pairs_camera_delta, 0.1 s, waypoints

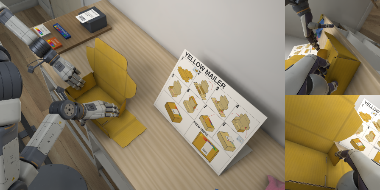R -182 88 1211, 7 48 88, 88 -45 17, 96, tips 13 -27 116, 23 121 117, 4 125 121, -14 122 116, -32 112 97. L -302 -55 1338, 49 42 76, -53 -55 65, 16, tips 15 -44 123, 24 -78 128, 4 -74 128, -13 -74 121, -18 -32 72. Base. Camera 1907, 0 -64 -77

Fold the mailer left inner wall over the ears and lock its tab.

R: position x=+0 y=-10 z=-12 thumb thumb_x=+0 thumb_y=+0 thumb_z=+0 index index_x=+0 index_y=+1 index_z=+0 middle middle_x=+0 middle_y=-1 middle_z=+0 ring ring_x=+0 ring_y=+0 ring_z=+0 little little_x=+0 little_y=+1 little_z=+0 | L: position x=+0 y=+0 z=+0 rotation rx=+0.0 ry=-0.7 rz=+0.0 grip=-15 thumb thumb_x=+0 thumb_y=-5 thumb_z=-1 index index_x=+0 index_y=+4 index_z=+0 middle middle_x=+0 middle_y=+0 middle_z=+0 ring ring_x=+0 ring_y=+0 ring_z=+0 little little_x=+1 little_y=+0 little_z=+1 | base forward=+0 left=+1 turn_left=+0.0
